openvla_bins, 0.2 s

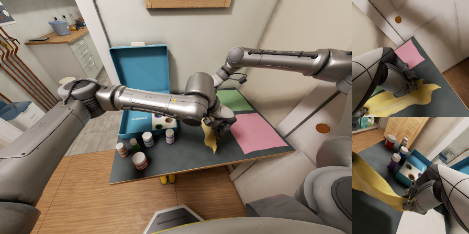R 147 -69 609, -1 70 72, -99 12 -12, 1, tips 16 35 136, 26 50 134, 7 53 137, -12 52 131. L 174 63 482, 0 69 72, -98 12 -12, 0, tips 17 -40 134, 25 -54 135, 7 -53 135, -12 -51 131. Base. Head -12 46. Camera 542, 0 -69 -72

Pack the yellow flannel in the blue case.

122 117 117 128 128 128 0 128 128 128 128 128 128 128 128 128 128 128 128 124 116 118 128 128 128 0 128 128 128 128 128 128 128 128 128 128 128 128 128 128 128 128 128
